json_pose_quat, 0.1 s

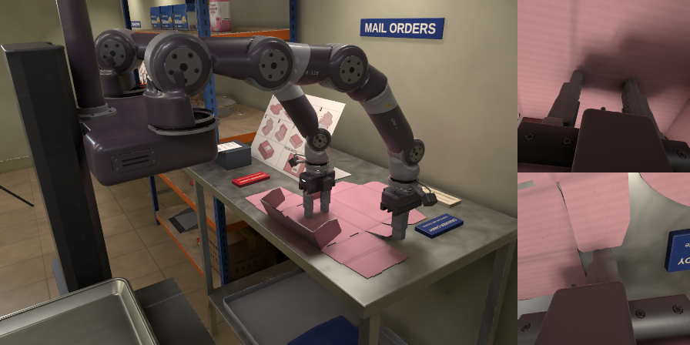R 553 -303 24, 0 -1 -100, 100 0 0, 0. L 483 -69 15, 0 0 -100, -100 0 0, 50. Base. Camera -204 -871 560, 49 79 -37, 84 -54 -4
{"right": {"position": [0.553, -0.303, 0.024], "rotation": [0.005, 0.708, 0.706, -0.004], "gripper": 0.000}, "left": {"position": [0.483, -0.069, 0.015], "rotation": [0.000, -0.708, 0.707, 0.000], "gripper": 0.050}, "base": [0.000, 0.000, 0.000]}

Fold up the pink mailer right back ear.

{"right": {"position": [0.551, -0.297, 0.035], "rotation": [-0.001, 0.708, 0.706, -0.001]}, "left": {"position": [0.482, -0.068, 0.007], "rotation": [-0.001, -0.707, 0.707, 0.001]}}
